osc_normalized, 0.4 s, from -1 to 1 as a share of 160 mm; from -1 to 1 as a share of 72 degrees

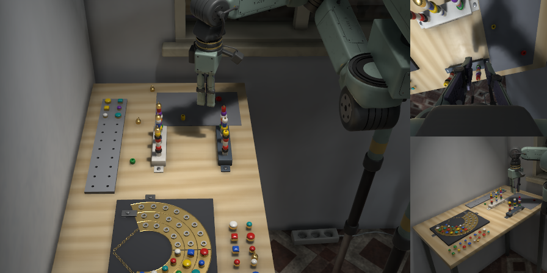R 593 -144 932, 0 0 -100, -26 -97 0, 27. Camera 652 953 1731, -4 -76 -65, -100 3 2

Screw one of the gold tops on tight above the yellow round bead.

[0.268, -0.128, -0.030, 0.000, -0.001, -0.223, 0.56]
